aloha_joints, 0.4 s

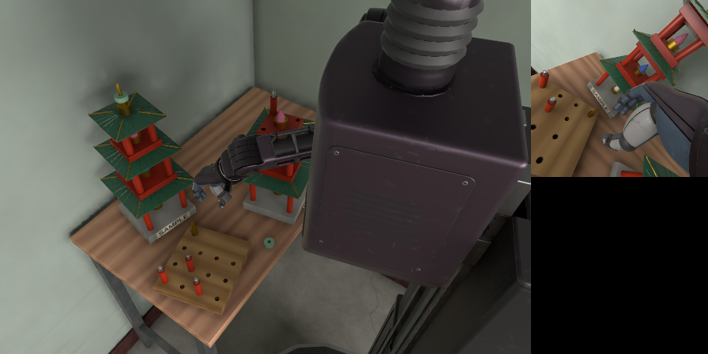R joints -5 36 -28 113 1 -64 50, 388 -199 974, -1 -1 -100, 99 -15 -1, 39, tips 13 13 104, 20 65 105, 5 65 105, -9 34 55, -18 33 50. Torso joints 929. Base. Camera 69 319 1703, 23 -64 -74, -94 -33 0
[-0.093, 0.629, -0.484, 1.973, 0.014, -1.124, 0.874, 0.49, 0.013, 0.013, 0.104, 0.020, 0.065, 0.105, 0.005, 0.065, 0.105, -0.009, 0.034, 0.055, -0.018, 0.033, 0.050, 0.929, 0.000, 0.000, 0.000]

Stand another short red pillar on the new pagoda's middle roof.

[0.044, 0.427, -0.659, 1.694, -0.086, -0.976, 0.811, 0.49, 0.013, 0.013, 0.104, 0.020, 0.065, 0.105, 0.005, 0.065, 0.105, -0.009, 0.034, 0.055, -0.018, 0.033, 0.049, 0.929, 0.000, 0.000, 0.000]
